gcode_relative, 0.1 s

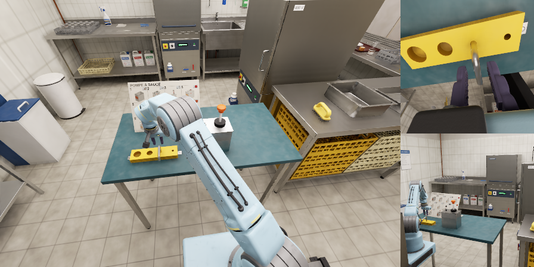R 616 324 960, 2 0 -100, 1 -100 0, 26. Base. Camera 20 174 1579, 71 -9 -70, -13 -99 0

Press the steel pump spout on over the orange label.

G91 G1 X0.6 Y-0.6 Z-11.4
